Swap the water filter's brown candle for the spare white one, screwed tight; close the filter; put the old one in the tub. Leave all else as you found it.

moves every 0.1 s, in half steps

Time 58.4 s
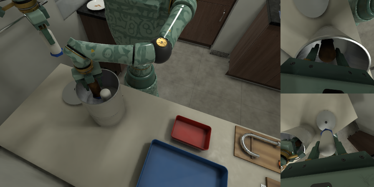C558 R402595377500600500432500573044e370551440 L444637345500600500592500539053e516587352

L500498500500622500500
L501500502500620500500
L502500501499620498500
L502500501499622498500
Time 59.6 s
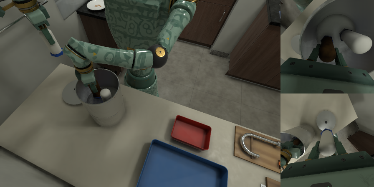C558 R402594377500600500432500573044e370551440 L444637345500600500538500408045e514596354

L500500500500392500495
L500500500498382501500
L500500500498380501500
L502500499498378501500
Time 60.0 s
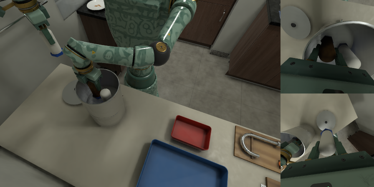C558 R402595377500600500432500573044e370551440 L444637345500600500594500465045e515591353

L502500499498378501500
L500500500498380501500
L500498500498380501500
L500498500498378501500
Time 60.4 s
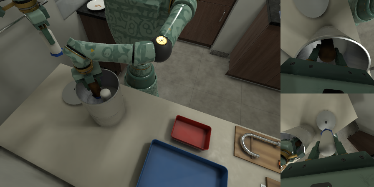C558 R402595377500600500432500573044e370551440 L444637345500600500587500549045e516584352

L500498500498378501500
L502498499498380501500
L502498499496380501500
L502498499496378501500
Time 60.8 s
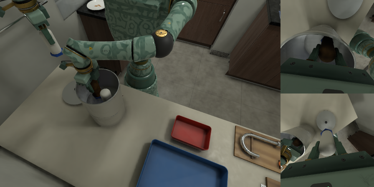C558 R401595377500600500432500573044e370551440 L444637345500600501517499599045e516578351

L502498499496378501500
L500498500496378501500
L500498500496380501500
L502498499496380501500
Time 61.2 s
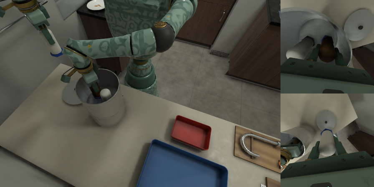C558 R402595377500600500432500573044e370551440 L444637345500600501435499576045e516572352

L502498499496378501500
L502498499498378501500
L502498499498384501500
L502498499498404501500
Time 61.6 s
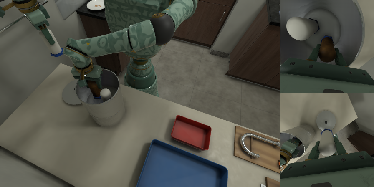C558 R401595377500600500432500573044e370551440 L444637345500600501400500509044e515565353

L502498499498430501500
L502498499498462501500
L502498499498486501500
hold
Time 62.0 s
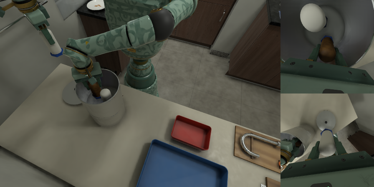C558 R401595377500600500432500573044e370551440 L444637345500600501406500467044e514563354

hold
L502498499498524501510
L502498499498554499508
L501498502499586498500
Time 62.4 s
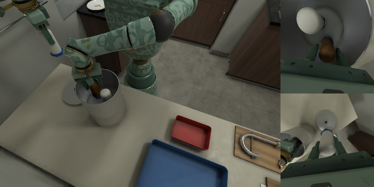C558 R402595377500600500432500573044e370551440 L445637345500600500401500484053e514564353

L499500502500608500500
L501500502500618500500
L500500500499620498500
L500500500499620498500
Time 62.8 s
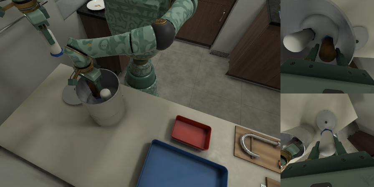C558 R402595377500600500432500573044e370551440 L444637345500600500421500561052e516571352

L501500502500622500500
L501500502500622500500
L501500502499620498500
L502500499499620498500
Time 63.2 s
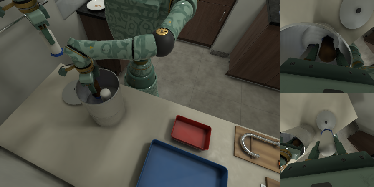C558 R402595377500600500432500573044e370551440 L444637345500600500496500600052e517578351

L501498502499622498500
L501498502499622498500
L501500502499620498500
L500500500501620498500
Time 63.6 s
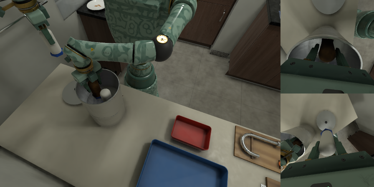C558 R402595377500600500432500573044e370551440 L444637345500600500575500566052e516585351

L501500502501622498500
L501500502500622500500
L501500502500620500500
L500500500500620500500
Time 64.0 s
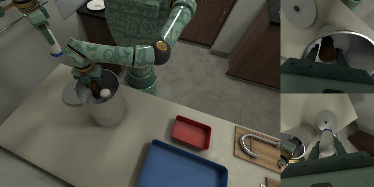C558 R402595377500600500432500573044e370551440 L444637345500600500599500485052e516590352

L500498500499622498500
L501498502499622498500
L501500502500616500500
L501500502500596500500
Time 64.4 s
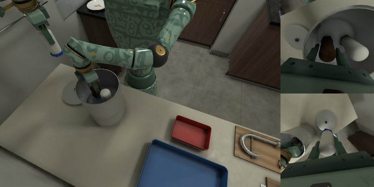C558 R401595377500600500432500573044e370551440 L444637345500600500552500415052e515596354

L502500501500570500500
L501500502500538500500
L500498500500510500488
L500498500500478500500
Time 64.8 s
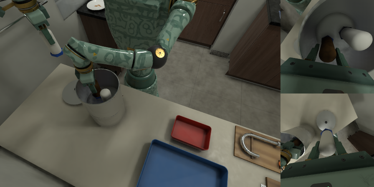C558 R402595377500600500432500573044e370551440 L444637345500600500522500403044e514598355

L502498499500448500500
L502498499500416500500
L502498499498392501495
L502498501498380501500
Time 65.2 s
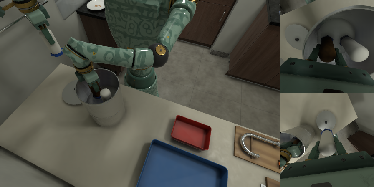C558 R402595377500600500432500573044e370551440 L444637345500600500570500429045e515594354

L502498499498380501500
L500498500498380501500
L500498500498378501500
L502498499498378501500
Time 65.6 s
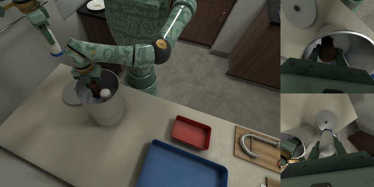C558 R402595377500600500432500573044e370551440 L444637345500600500600500508045e516588352

L502498499498378501500
L500498500498380501500
L500498500498380501500
L500498500498378501500
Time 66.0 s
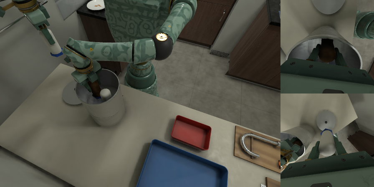C558 R402595377500600500432500573044e370551440 L444637345500600501558499582045e516581351

L500498500496378501500
L500498500496378501500
L500498500496380501500
L500498500496380501500
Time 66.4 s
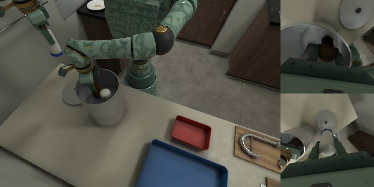C558 R402595377500600500432500573044e370551440 L444637345500600501473499596045e516575351

L502498499496378501500
L502498499496378501500
L502498499496380501500
L502498499496380501500
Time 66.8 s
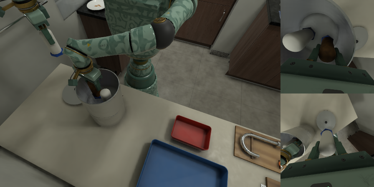C558 R401595377500600500432500573044e370551440 L444637345500600501414499551045e515569352

L502498499498382501500
L502498499498402501500
L502498499498430501500
L502498499498462501500
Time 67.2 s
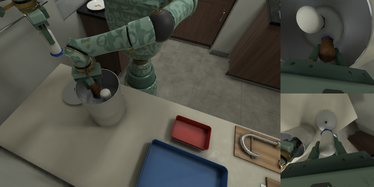C558 R401595377500600500432500573044e370551440 L444637345500600500404500472045e514563354

hold
hold
hold
L502498499498524499510
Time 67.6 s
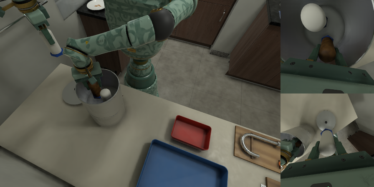C558 R401595377500600500432500573044e370551440 L444637345500600500406500466045e514563354

L502498499498554499508
L500498500500586500500
L500498500500608500500
L501500502499618498500
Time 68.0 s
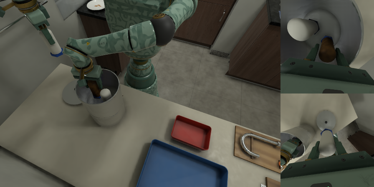C558 R402595377500600500432500573044e370551440 L444637345500600500402500522053e515568352

L501500502499620498500
L501500502499620498500
L500500500499622498500
L501500502501622498500
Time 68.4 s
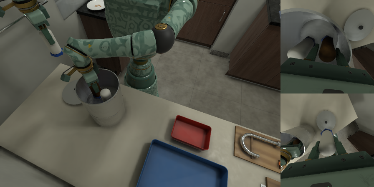C558 R402595377500600500432500573044e370551440 L444637345500600499454501589053e516575351

L501498502501620498500
L501498502500620500500
L501500502500622500500
L502500499499622498500
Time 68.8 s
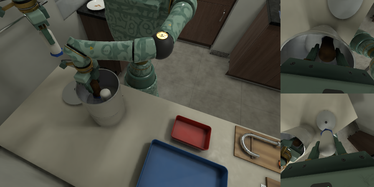C558 R402595377500600500432500573044e370551440 L444637345500600500539500592053e517581351

L500500500499620498500
L501500502499620498500
L501500502499622498500
L501498502500622500500
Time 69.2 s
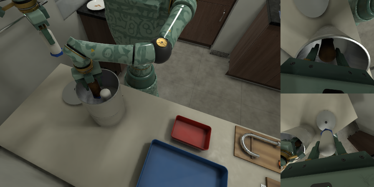C558 R401595377500600500432500573044e370551440 L444637345500600500592500539053e516587352

L501500502502622499500
L501500502499620498500
L500500500499620498500
L501498502500620500500
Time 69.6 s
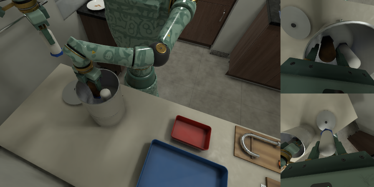C558 R402595377500600500432500573044e370551440 L444637345500600500589500454053e515593353

L501500502500618500500
L501500502500598500500
L500500500499570498500
L502498499499538498500
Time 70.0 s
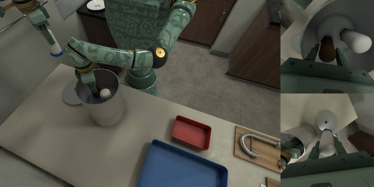C558 R402595377500600500432500573044e370551440 L444637345500600500527500404053e514597355

L502498499500510500460
L502498501500478500460
L501500502500448500460
L501500502501416502490
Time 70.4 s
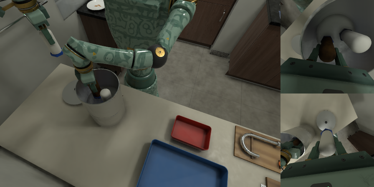C558 R402595377500600500432500573044e370551440 L444637345500600500532500405045e514596355

L501500502499392502490
L501498502499380502490
L500498500499378502500
L500498500499378502500
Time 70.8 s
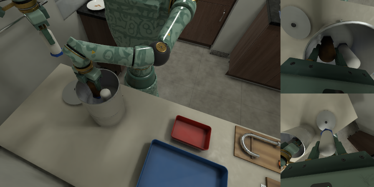C558 R402595377500600500432500573044e370551440 L444637345500600500594500465045e515590353

L500498500499380502500
L500498500499378502500
L500498500496378501500
L500498500496378501500
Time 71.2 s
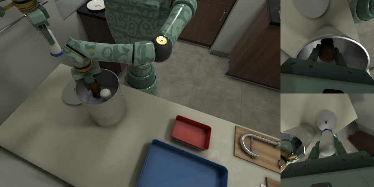C558 R402595377500600500432500573044e370551440 L444637345500600501587499550045e516584352

L500498500496380501500
L500498500496380501500
L502498499496378501500
L502498499496378501500
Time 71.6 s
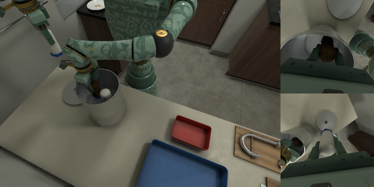C558 R402595377500600500432500573044e370551440 L444636345500600501528499596045e516578351

L500498500496380501500
L500498500496380501500
L500498500496378501500
L502498499496378499500
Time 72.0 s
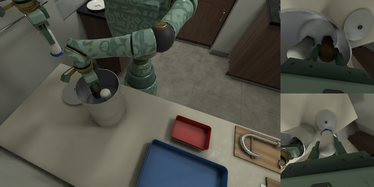C558 R402595377500600500432500573044e370551440 L444636345500600501435499576045e516572352

L502496499496378499500
L502496499496378499500
L502494499496384499500
L502494499498404501500
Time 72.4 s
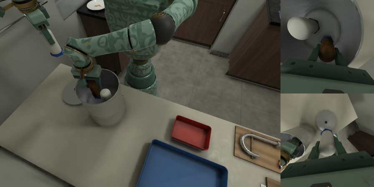C558 R401595377500600500432500573044e370551440 L444636345500600500400500499045e515565353

L502494499498430501500
L502496499498462499500
L502496499499486498500
hold
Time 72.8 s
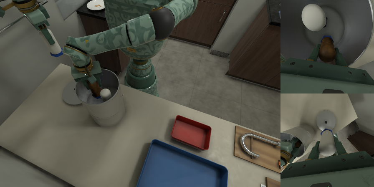C558 R401595377500600500432500573044e370551440 L444636345500600500406500466045e514562354

hold
L502478499
L502454499
L499424504
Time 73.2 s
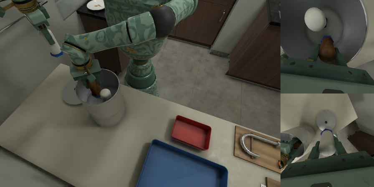C558 R402595377500600500432500573044e370551440 L444631345500600500406500466045e514560354

L501402504
L501386502
L505382503
L527392500501496502500
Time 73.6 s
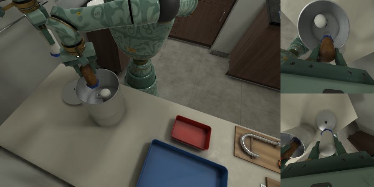C558 R402595377500600500432500573044e370551440 L445609345500600500406500467045e516548358

L555412496501492504500
L588450493503486503500
R506498498 L612482492504480505500
R519498486500496500500 L622498491504478505500
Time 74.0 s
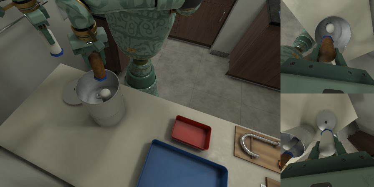C558 R402595377500600500432500573044e370551440 L461597344497600500409497458045e534539355

R535500471500492500500 L624502491506478505500
R559502452500486500500 L623510485506478505500
R577504436500482500500 L622520481506478507500
R587504427500480500500 L618532476506478507500
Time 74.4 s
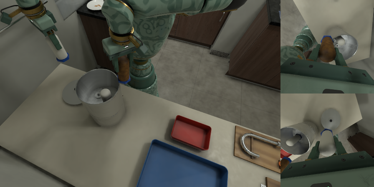C558 R412595367500600501425500567044e376550428 L486599340492600503417495444045e561540354

R591502426498478501500 L615540473506476505500
R591504426498478501500 L609548468506476505500
R587504427498478501500 L605554465506478505500
R579502433498480501500 L600560463506480505500
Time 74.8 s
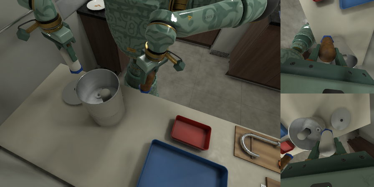C558 R431596351500600501416499554044e392549411 L508609334487599505428494431045e583550357

R567502445498484499500 L595564460506478505500
R549500461498488499500 L590568459506478505500
R530500475498492501500 L586570458506478505500
R513498488 L583572457507478504500
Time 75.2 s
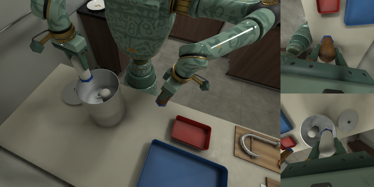C558 R442597342500600500411500546044e404549403 L528623324482598507440495420045e597561361

L583572457507478504500
L583572455506478505500
L581570456506480505500
L574564460506482505500
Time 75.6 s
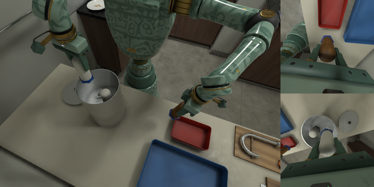C558 R442597341500600500411500546044e405549403 L545639315477597509453498412045e603570364

L563556465505484503500
L547540476502488501500
L529524485502492501500
L512508492
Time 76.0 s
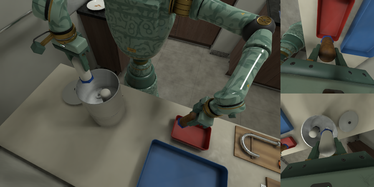C558 R442597341500600500411500546044e405549403 L556648309475596510462500408045e603574364

L503500497500498500500
hold
hold
L499498502
hold
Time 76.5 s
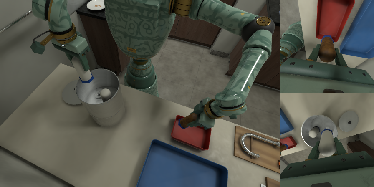C558 R442597341500600500411500546044e405549403 L556649309475596510463500407045e603574364

R502510506
R506530513
R508558519
R509586518501500498500e475556493
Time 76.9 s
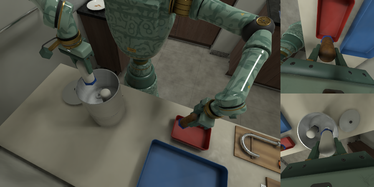C558 R444606344499600500411500546044e402553403 L556649309475596510463500407045e603574364

R506604515e475570493
R503606510
R502594506
R503572503
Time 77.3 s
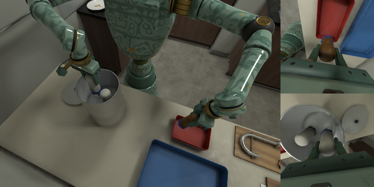C558 R444627345500600500411500546044e399566401 L556649309475596510463500407045e603574364

R501548502
R501530502
R499520502
R501516502
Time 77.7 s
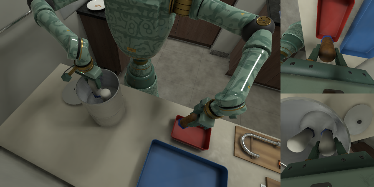C558 R444634345500600500411500546044e399571400 L556649309475596510463500407045e603574364

R500512500
hold
R501502504501498498500
hold
hold
